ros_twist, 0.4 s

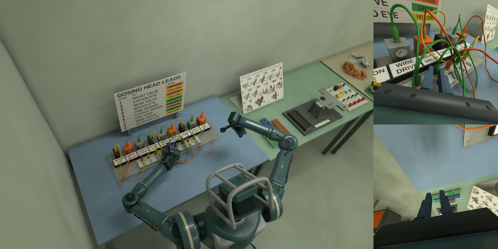R 490 -309 210, 6 -42 -91, 99 12 1, 20. L 626 56 59, 75 -52 -40, -57 -82 1, 13. Base. Camera -259 411 1451, 57 -27 -77, -35 -93 7

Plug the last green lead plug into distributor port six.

right_twist: {linear: {x: 0.000, y: 0.000, z: 0.000}, angular: {x: 0.00, y: 0.00, z: 0.00}}
right_gripper: {position: 0.020}
left_twist: {linear: {x: -0.001, y: 0.000, z: -0.024}, angular: {x: 0.00, y: 0.00, z: 0.00}}
left_gripper: {position: 0.008}
cmd_vel: {linear: {x: 0.000, y: 0.000}, angular: {z: 0.000}}
